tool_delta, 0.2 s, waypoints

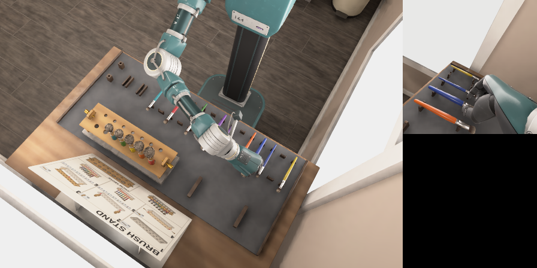R 228 1025 319, 25 96 15, 84 -14 -53, 10, tips 15 29 125, 15 65 125, 6 44 74, -10 40 66, -21 39 60. Base. Camera 1083, 5 92 38, 100 -6 0

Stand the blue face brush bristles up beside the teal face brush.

R508499516499500500501t500500500i500500500m500500500r500500500l500500500 B500500500
